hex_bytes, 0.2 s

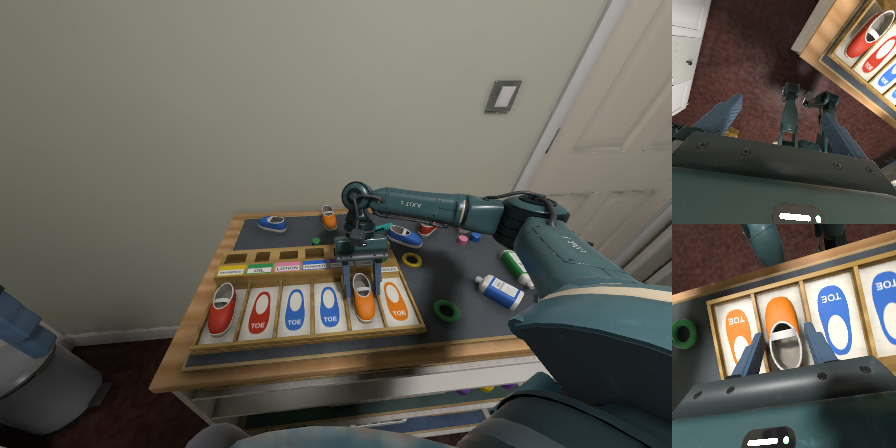R 59 414 322, 6 86 -51, -100 1 -9, 55. L -342 219 83, 0 100 0, 90 0 43, 110. Base. Camera 471, 0 59 81, 100 0 0

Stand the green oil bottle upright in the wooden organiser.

8B17976D680C7AB8077FE800800800800800800000800800800
